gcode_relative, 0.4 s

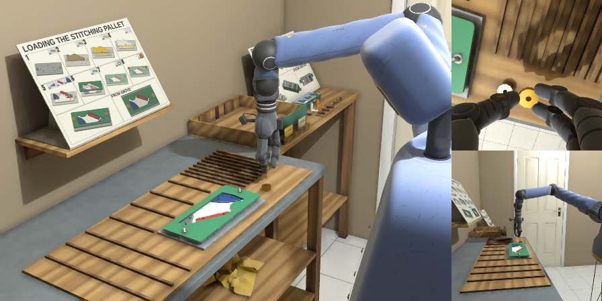R 665 -528 80, 0 -1 -100, 21 -98 0, 18, tips 0 -22 176, 15 20 177, -15 18 178. Base. Camera -132 906 826, 51 -77 -39, -84 -54 -3

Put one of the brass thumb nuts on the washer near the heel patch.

G91 G1 X6.1 Y84.9 Z-1.8 A0.0 B0.1 C9.2 S3.2
